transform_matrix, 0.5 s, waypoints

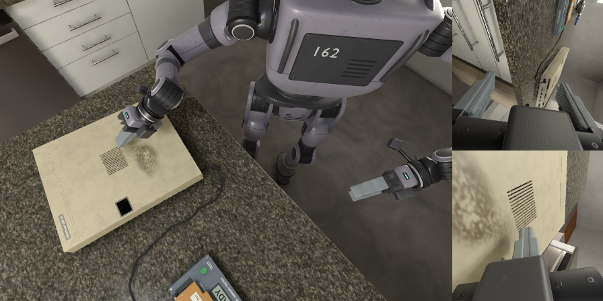R 348 -564 1016, 38 -68 -63, 40 -49 78, 0. L 433 86 1010, 30 -83 -47, 17 -44 88, 94. Camera 620 -257 1598, -42 -2 -91, -9 100 3
right matrix: 0.837 0.399 0.376 0.348 0.541 -0.490 -0.684 -0.564 -0.089 0.775 -0.625 1.016; gripper: 0.000
left matrix: 0.941 0.165 0.295 0.433 0.338 -0.439 -0.832 0.086 -0.008 0.883 -0.469 1.010; gripper: 0.094

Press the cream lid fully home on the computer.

right matrix: 0.802 0.489 0.344 0.363 0.596 -0.609 -0.523 -0.567 -0.046 0.625 -0.779 1.028
left matrix: 0.941 0.166 0.295 0.433 0.338 -0.444 -0.830 0.086 -0.007 0.880 -0.474 1.010
